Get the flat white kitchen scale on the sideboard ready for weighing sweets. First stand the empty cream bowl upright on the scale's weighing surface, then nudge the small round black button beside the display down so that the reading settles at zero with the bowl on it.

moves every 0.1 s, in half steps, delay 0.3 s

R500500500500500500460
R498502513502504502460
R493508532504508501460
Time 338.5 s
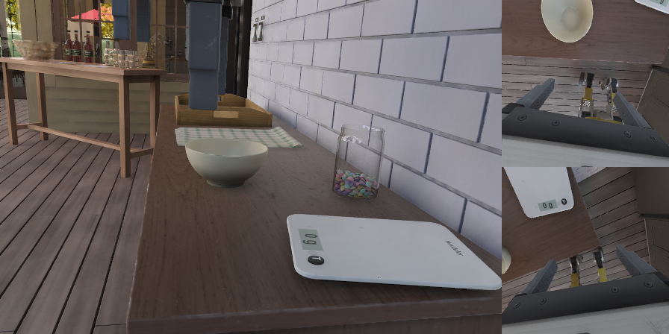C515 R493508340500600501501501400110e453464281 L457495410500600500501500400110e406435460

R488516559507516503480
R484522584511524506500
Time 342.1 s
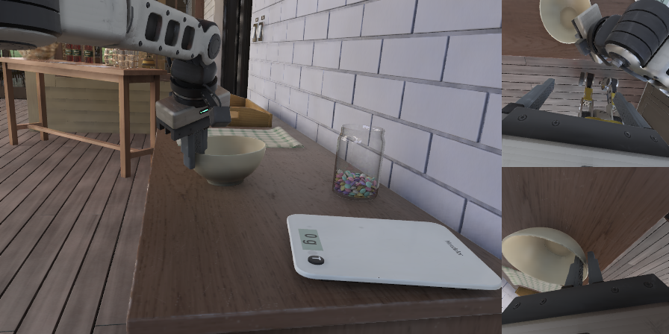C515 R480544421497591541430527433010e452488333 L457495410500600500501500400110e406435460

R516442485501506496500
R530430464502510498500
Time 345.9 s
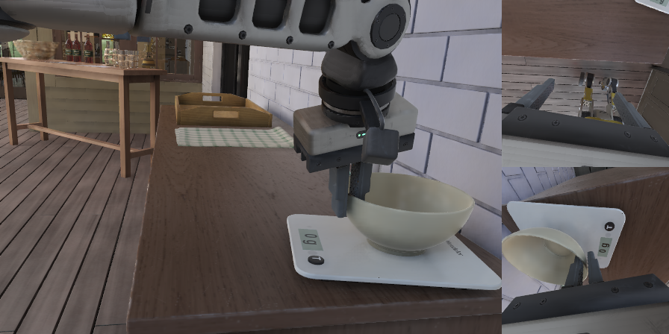C515 R532539360514592537405522479010e459487309 L457495410500600500501500400110e406435460

hold
hold
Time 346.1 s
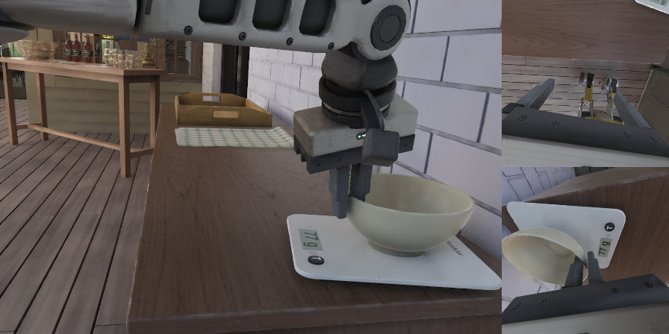C515 R532539360514592537405522479010e459487309 L457495410500600500501500400110e406435460

hold
R500498500
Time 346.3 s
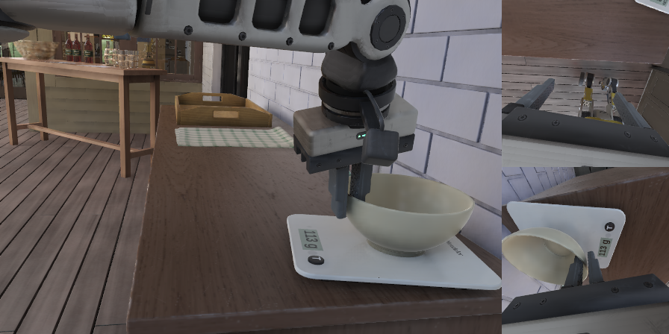C515 R532539360514592537405522479025e459487309 L457495410500600500501500400110e406435460

R497480492
R495460483498498500500
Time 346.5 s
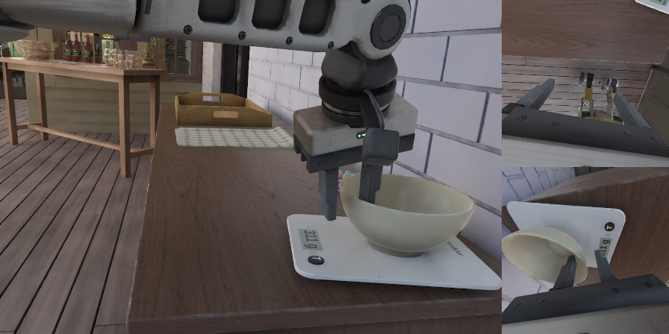C515 R532539360514592537405522479035e459487309 L457495410500600500501500400110e406435460

R491442473494492499500
R485432474489482498500
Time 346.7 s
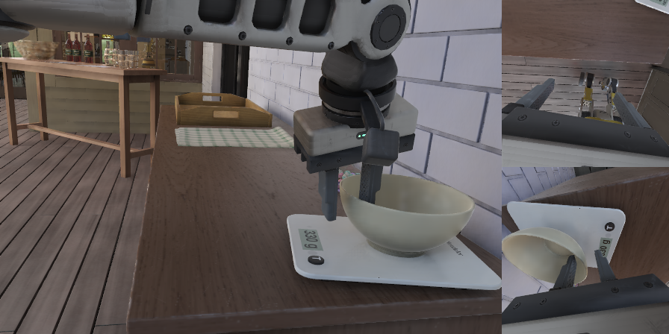C515 R532539360514592537405522479035e459487309 L457495410500600500501500400110e406435460

R476438478485474494500
R467460485483472493465
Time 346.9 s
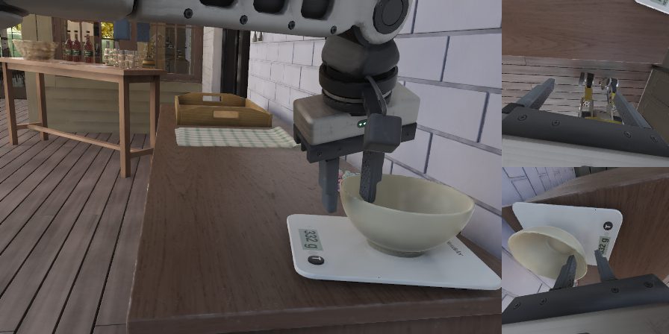C515 R531535359513592536405522478035e460485306 L457495410500600500501500400110e406435460

R472508489481470493500
R485554493481468493500
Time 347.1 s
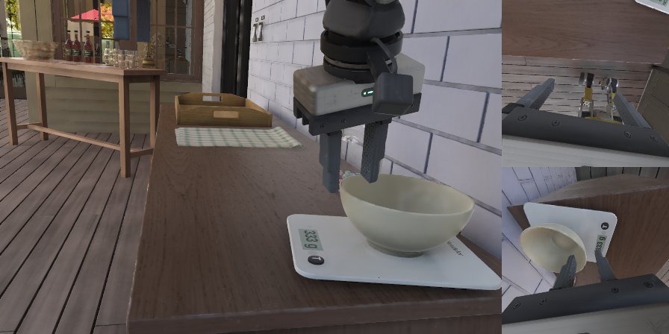C515 R530528356512593533407522471035e459481304 L457495410500600500501500400110e406435460

R493578497481468493500
R496578499483470495500
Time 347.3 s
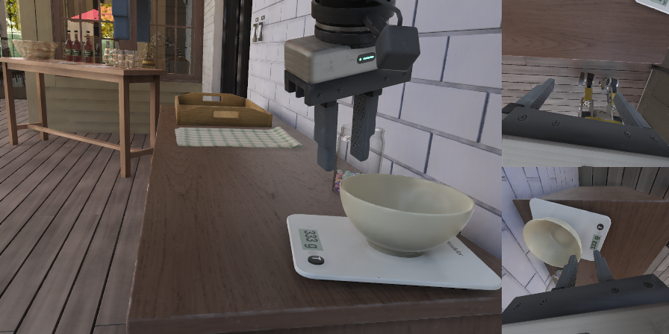C515 R526523354512595528411523460015e459477300 L457495410500600500501500400110e406435460

R498566498485474494500
R499552496487480494500
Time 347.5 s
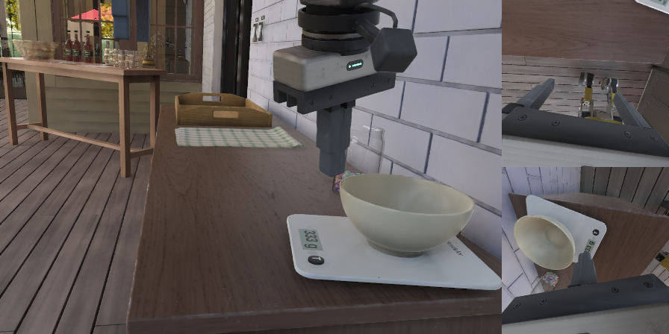C515 R524528353511597523417522448000e459478299 L457495410500600500501500400110e406435460

R500530498491490497500
hold
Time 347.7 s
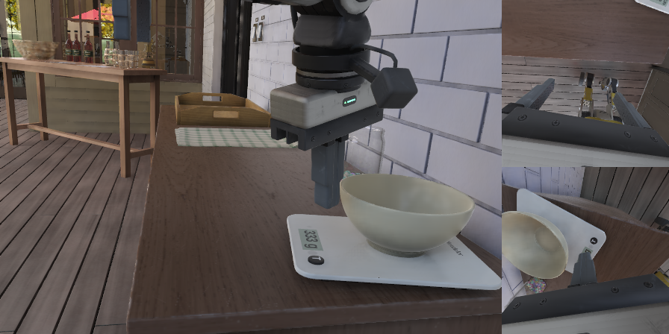C515 R524535353511598518423520440000e460482301 L457495410500600500501500400110e406435460

R500500500500500500500
hold
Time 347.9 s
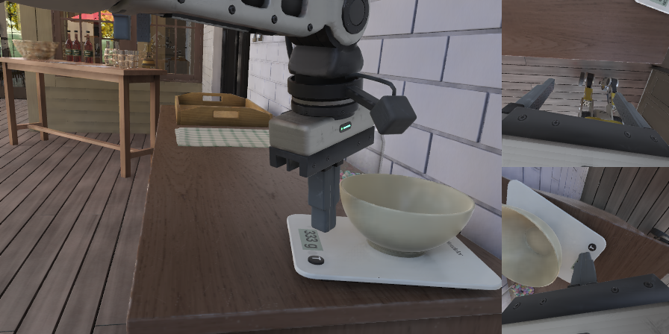C515 R524543353512598513430518431000e460484302 L457495410500600500501500400110e406435460

R502502500e498494500
R500514500
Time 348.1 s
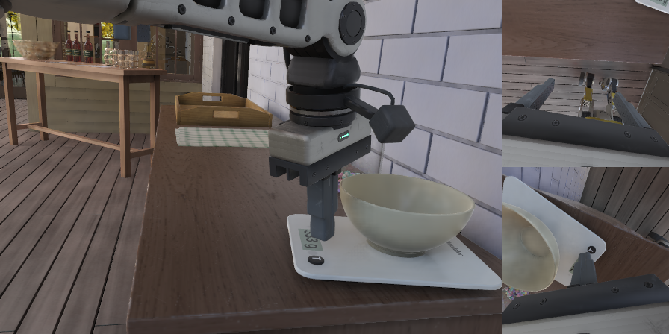C515 R524544353512599512431517429000e460485303 L457495410500600500501500400110e406435460

R500524500502500500500
R500528498
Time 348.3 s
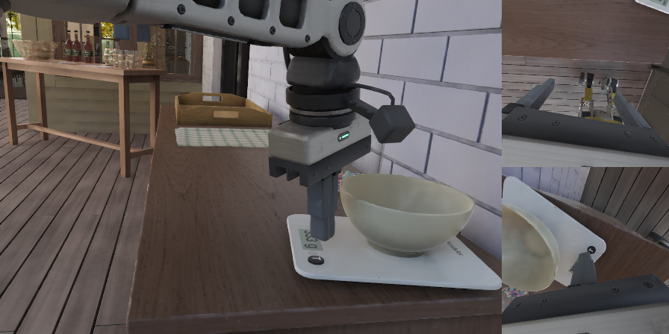C515 R524544353512599512431517429000e460485302 L457495410500600500501500400110e406435460

R502522498
R500516500
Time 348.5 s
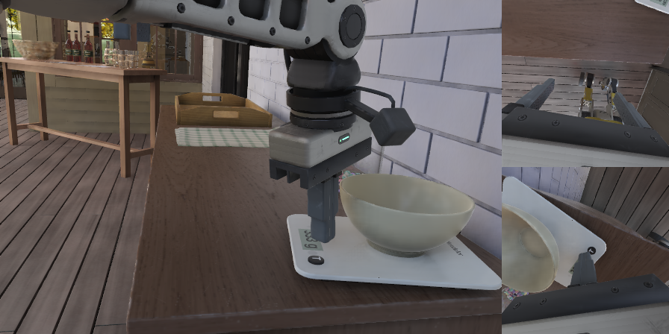C515 R524545353512599512431517429000e460484303 L457495410500600500501500400110e406435460

R500512500
R500508500
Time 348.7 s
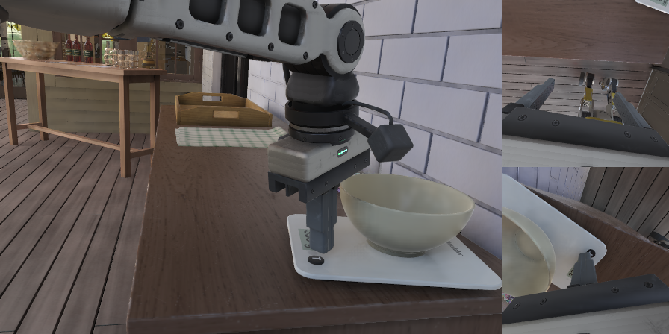C515 R524548352512598513431518430000e460486302 L457495410500600500501500400110e406435460

hold
hold
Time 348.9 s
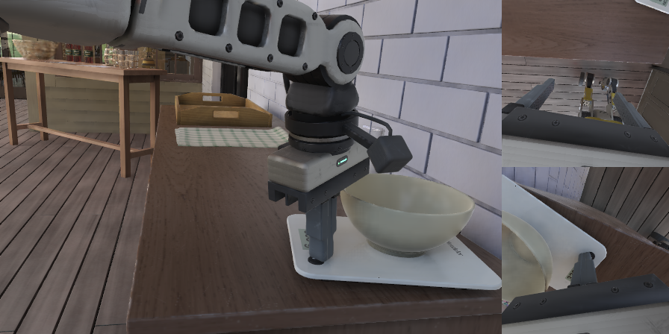C515 R524550352512598513431518430000e460487302 L457495410500600500501500400110e406435460

hold
R500486500
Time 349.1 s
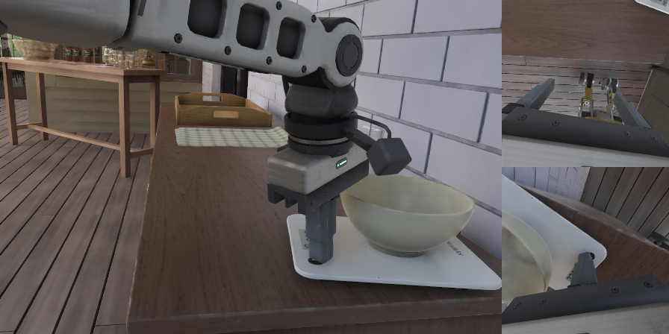C515 R524550352512598513431518430000e460487302 L457495410500600500501500400110e406435460

R498462500
R493430497
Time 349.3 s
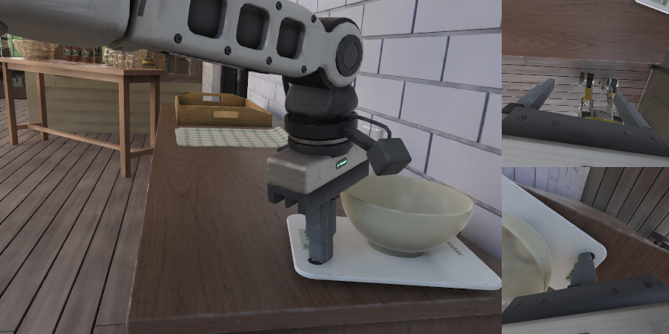C515 R524550352512598513431518430000e460487302 L457495410500600500501500400110e406435460

R487406494
R469402485
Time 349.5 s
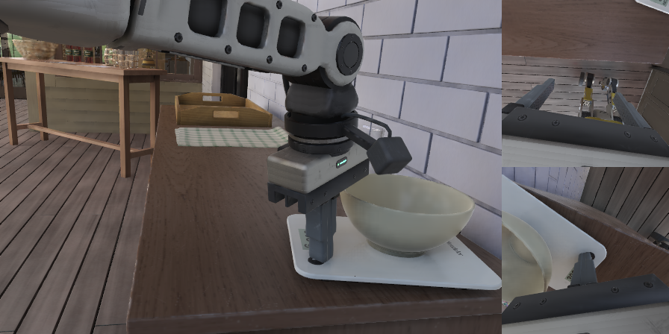C515 R524549352512598513431518430000e460487302 L457495410500600500501500400110e406435460

R450412478500500500540
R434426471500500500540
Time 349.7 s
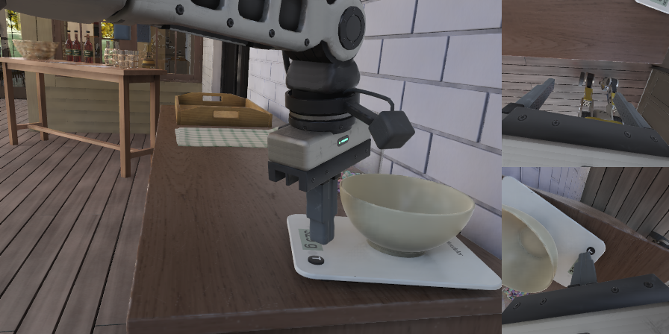C515 R523542352512598513431518430000e460483301 L457495410500600500501500400110e406435460

R426440468500500502540
R436458472500500502540
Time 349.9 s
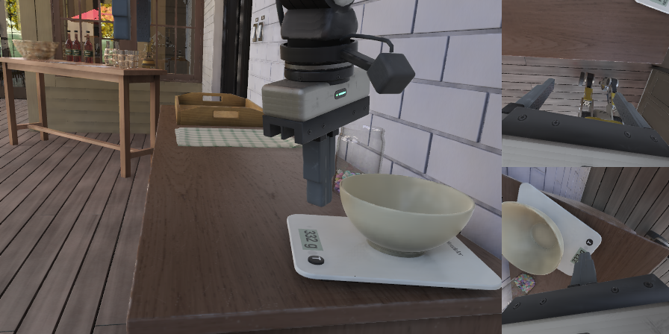C515 R520531351512598513431518430000e459477296 L457495410500600500501500400110e406435460

R454474481500500502540
R476488492498500502530
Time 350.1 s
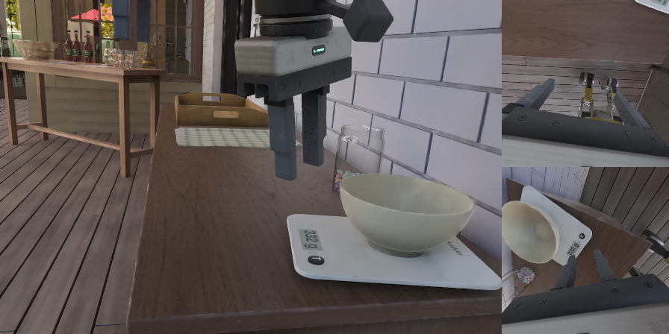C515 R516525349513598513431518430034e457471288 L457495410500600500501500400110e406435460

hold
R500500500500500500500
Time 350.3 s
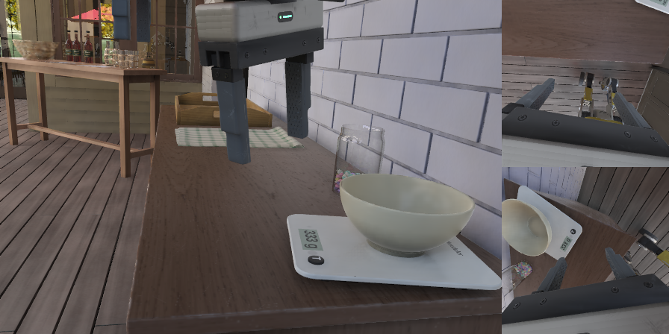C515 R506518345513598513431518430080e454468281 L457495410500600500501500400110e406435460

hold
hold
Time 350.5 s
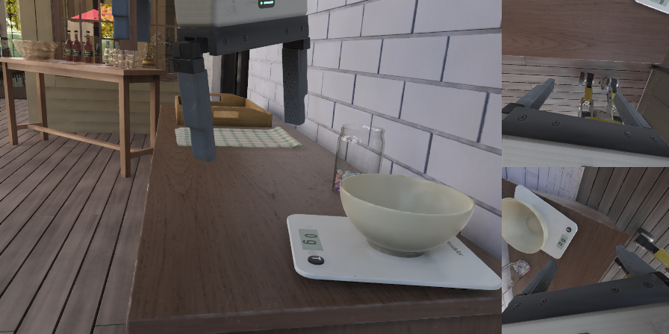C515 R503516343512598513431518430110e453467279 L457495410500600500501500400110e406435460

hold
hold
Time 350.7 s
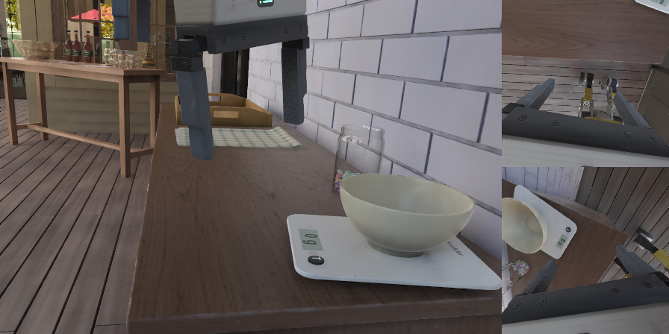C515 R503516343512598513431518430110e453467279 L457495410500600500501500400110e406435460

R500502500e498496500
Re498496500
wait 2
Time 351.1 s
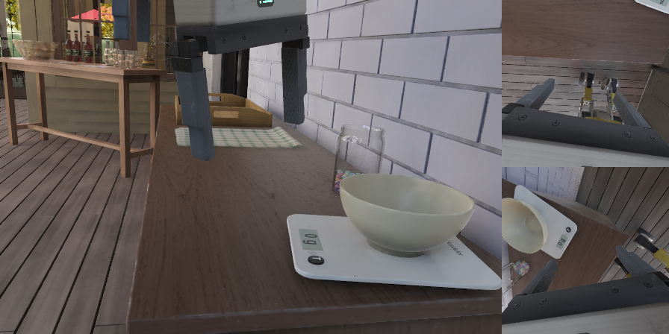C515 R503516343512598513431518430110e453467279 L457495410500600500501500400110e406435460

hold
hold
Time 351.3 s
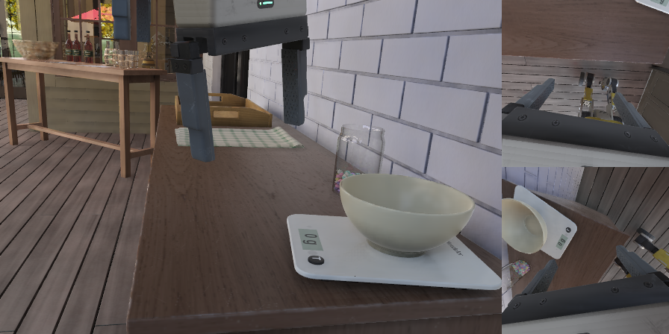C515 R503516343512598513431518430110e453466279 L457495410500600500502500400110e406435460

hold
hold
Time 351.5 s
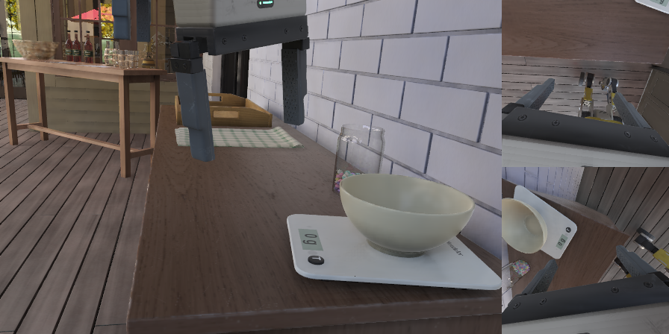C515 R503516343512598513431518430110e453466279 L457495410500600500501500400110e406435460

hold
hold
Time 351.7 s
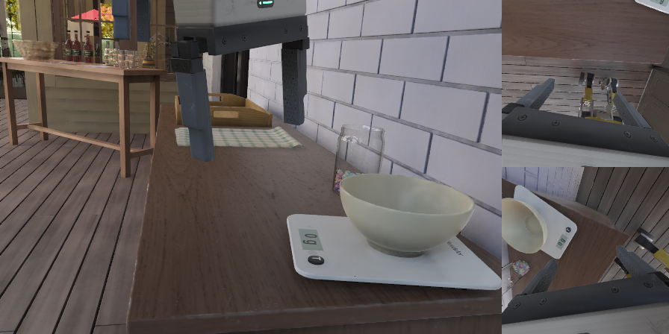C515 R503516343512598513431518430110e453466279 L457495410500600500501500400110e406435460

hold
hold
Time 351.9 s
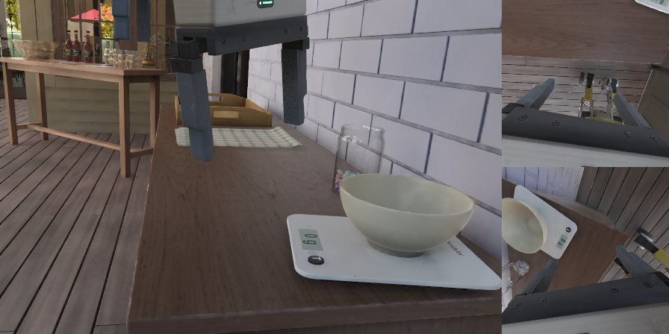C515 R503516343512598513431518430110e453466279 L457495410500600500501500400110e406435460

hold
hold
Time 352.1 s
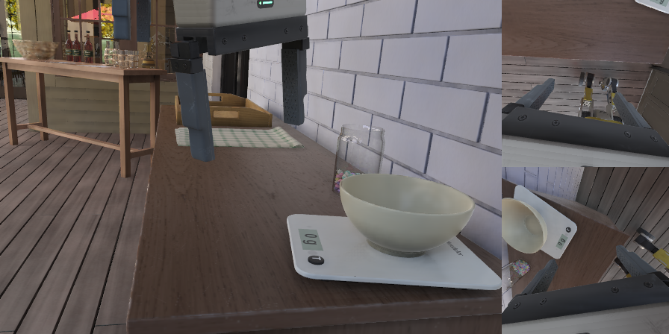C515 R503516343512598513431518430110e453466279 L457495410500600500501500400110e406435460

done
